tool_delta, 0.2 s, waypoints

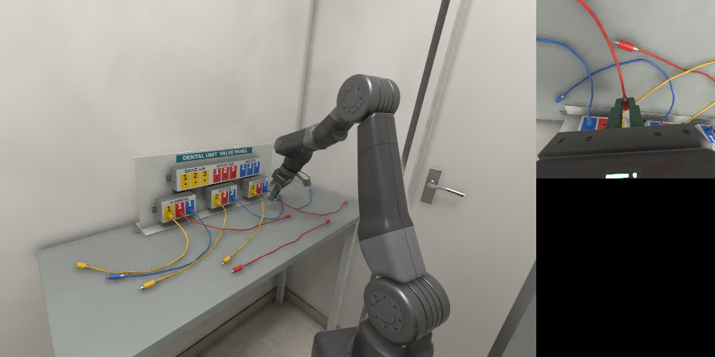R 48 380 916, -37 91 19, -46 0 -89, 11. Base. Camera 1298, 2 31 95, 100 -8 0

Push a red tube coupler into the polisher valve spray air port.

R460459517513499528489 B500500500
